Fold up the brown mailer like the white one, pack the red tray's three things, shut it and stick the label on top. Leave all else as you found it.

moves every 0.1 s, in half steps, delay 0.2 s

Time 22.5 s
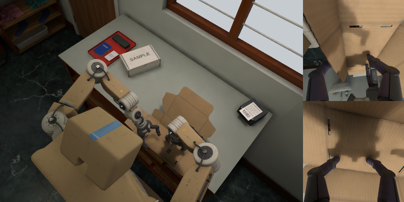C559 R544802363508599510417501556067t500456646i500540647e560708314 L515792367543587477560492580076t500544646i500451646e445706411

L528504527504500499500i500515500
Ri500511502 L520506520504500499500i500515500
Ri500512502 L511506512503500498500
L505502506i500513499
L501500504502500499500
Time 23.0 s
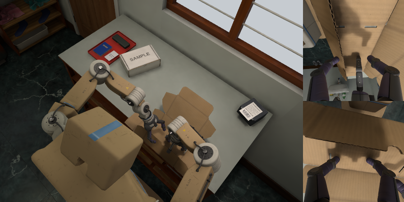C559 R544802363507599510417501556068t500456646i500541647e561708314 L521793373542588478560492579070t500544646i500457647e448706410

Ri500513502 L497498500
L482494483500498500500
L467490467494496502500i500508499
Ri500514501 L469496463487498512500
L481508469481504525500i500501500
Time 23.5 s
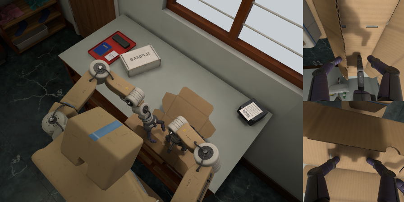C559 R544802363507599510417501556068t500456646i500541647e561708314 L518792370542588477559493580062t500544646i500465646e446706411

L501520479475510537500i500499501
Ri500515501 L513528485472514542500i500497501
L513528490481510527500i500497501
L505528494i500498500
L499522498498500501500i500499500
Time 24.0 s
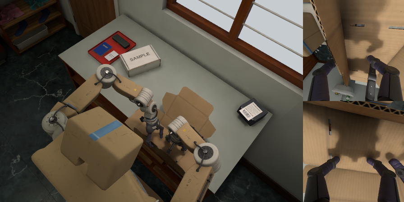C559 R544802363507599510417501556069t500456646i500542646e561708314 L518798364515589457563525574067t500544646i500460647e458709404

L497518500i500499500
hold
Ri500515501 L496512498
Li500503499
Lt500503501
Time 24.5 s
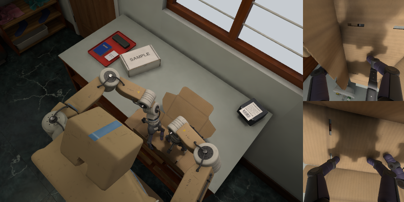C559 R544802363508599510417501556069t500456646i500543646e561708314 L518800364516589457563524574069t500541645i500455647e458711404

R498514497t500505500i500503502 Lt500504501
R506502491t500509500i500489500 Li500504500
R514488482498496497500t500521496i500469494 Lt500505502
R522476473501480502500t500531491i500451483 Li500505500
R523466470509464508500t500494501i500506501 Lt500507502
R522464466517450515500 Li500506500
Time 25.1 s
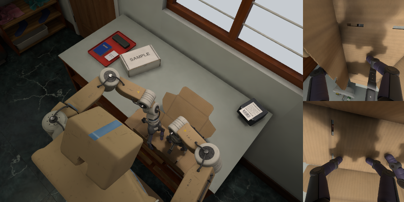C559 R546801361508599510416501554034t500473644i500523644e565706311 L518800365516589457563524574069t500540646i500455646e458711404

R523464465519440518500e579474415 Lt500508501i500506500
R525470463520436520500e573480407 Lt500508501i500506500
R527476462520436520500 Lt500509501i500506500e507504492
R526484465520436513500 Li500507500
R529486465520434503500 Lt500509501
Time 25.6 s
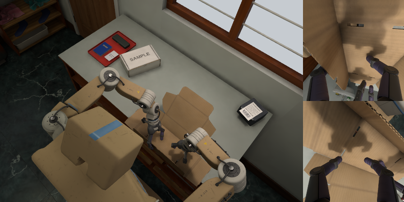C559 R552793353486596523402484508058t500462646i500537647e583700290 L518800365517589458563523574069t500541646i500456647e458711404

R528496464519434495500
R530494467520436493500 Lt500510500
R532496466518436491500
R538498461520434490500
R555502453522434489500 Lt500510500
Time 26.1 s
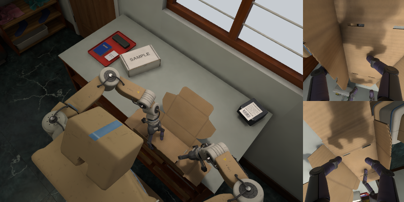C559 R559791344471592527414488450059t500462646i500538647e589699277 L518800364516589458563524574069t500542646i500457647e458710404

R572508450522434486500e517516447
R570518469520440487500e511524474 Lt500511500
R563526497518446487500e498526511 Lt500511501
R563532537516450488500e486528558 Li500505499
R556536563514456489500e477538585
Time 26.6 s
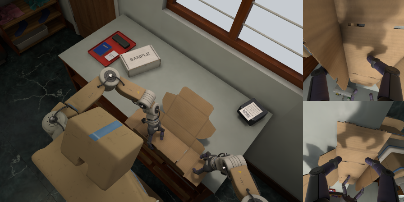C559 R575794335466590526454508412059t500462646i500538647e592702269 L518800364516589458563524574069t500543645i500458647e458710404

R517526575513464490500e471532587
R470514560510474490500 Li500504500
R454492525508484491500 L494512499
R457478490508492494500
R458466474508496494500 Li500504500
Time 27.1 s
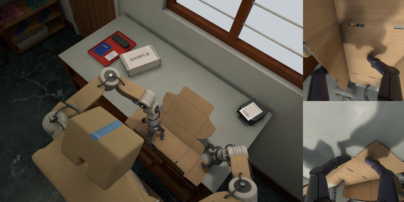C559 R580800349465591524485520403059t500462646i500538647e587707284 L518800364516589458563524574069t500543646i500458646e458710404

R452464476508496494500
R444470490508494494500
R441480502508492491500
R448486517509486478500 Lt500510501
R455494527511476464500 Li500503500
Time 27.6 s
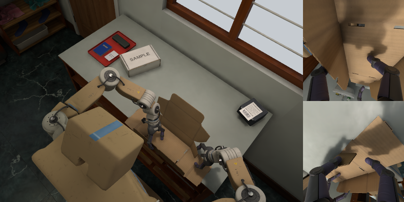C559 R569794345469591529491527404059t500462646i500538647e590703275 L518800364516589458563524574069t500543646i500458647e458710404

R467502533512470450500
R477506535514468442500 Lt500509501
R485508537510468437500
R491508537508472438500t500498500
R495504526507482460500
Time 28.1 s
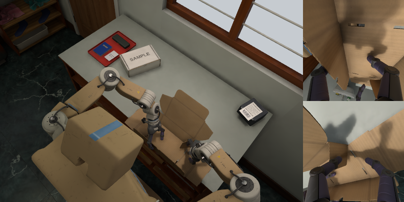C559 R560794352498594535524534409059t500462646i500538647e583697290 L518800364516589458563524574069t500543646i500457647e458710404

R497500510503494485500 Lt500509500
hold
R501498494500502503500
R501494484497510522500e521498471 Li500503499
R504490472494518542500e541502441
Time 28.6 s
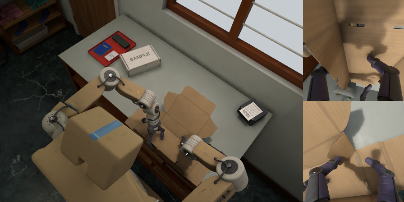C559 R560795356516591538541529414060t500461646i500538647e578697297 L518800364516589458563524574069t500543646i500457647e458710404

R509488466491524554500e547506426
R510490467490526556500e541518431
R513492470490528553500e531522441 Li500503500
R518494471488530550500e526526448
R533498475488524537500t500501500e520524460 Lt500508501
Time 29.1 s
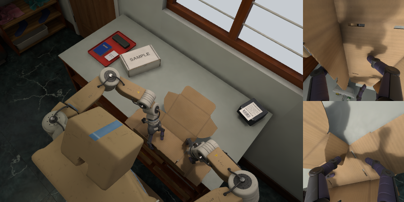C559 R561793350486594532513534407060t500461646i500538647e587699281 L518800364516589458563524574069t500543646i500457646e458710404

R544504469491514522500e511516469
R528510434495502506500
R503514395497494500500
R479514377499488496500
R464510384498488494500e512512413 Li500504500
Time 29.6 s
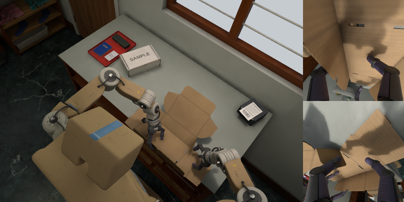C559 R568794338470591528493527404060t500461646i500538647e592702267 L518800364516589458563524574069t500542646i500457646e458710404

R451508396498486494500
R444506410498486497500 Lt500508501
R434502440496490498500
R431500475
R448500517500504500500
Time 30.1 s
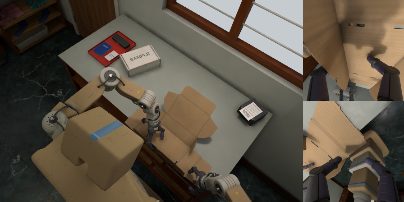C559 R557797310471592525504527404059t500462646i500538647e594705249 L518800364516589458563524574070t500543646i500457646e458710404

R474500545501512502500
R499498558496522505500
R510496560493528508500
R506494561490534510500t500499500
R490494560488538511500 Lt500508501
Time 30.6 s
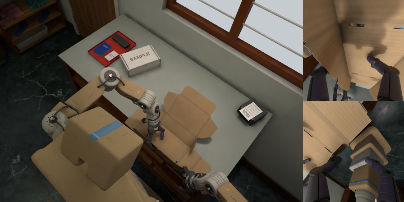C559 R550798318471592525494525403059t500462646i500538647e593706260 L518800364516589458563524574068t500542646i500458646e458710404

R473494561488540511500t500495500e488498564 Li500498500
R461496557488540511500
R453494551487536510500t500494501 Lt500502501i500497500
R447494546484530509500t500491501 Lt500499501
R444494535485524507500t500490501 Lt500496502
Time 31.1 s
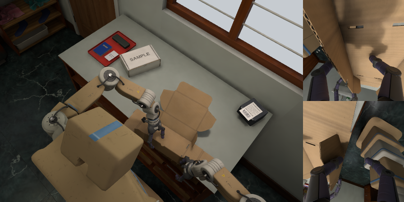C559 R545797331471592526460513409054t500467645i500538647e591706273 L519799366518590459562522575076t500551646i500458646e458710404

R443494528484518505500 Lt500494502
R448494514485514504500t500494500 Lt500492502
R457494503486512505500t500496500 Lt500491501
R472496499t500498500 Lt500489501
R489498498496502501500 Lt500488501
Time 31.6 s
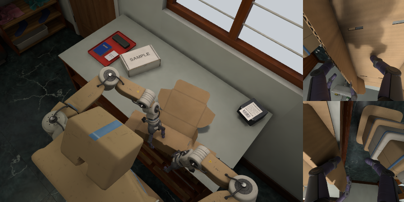C559 R533796337471593521443500418063t500458646i500538647e585706287 L519799366518590460563521575077t500551646i500457646e458710404

R497498500t500500499 Lt500487500
R504498499500496500500t500501500 Lt500486500
R529500498506488498500 Lt500487500
R556504495514480495500
R571506481518476494500t500499500e529496435
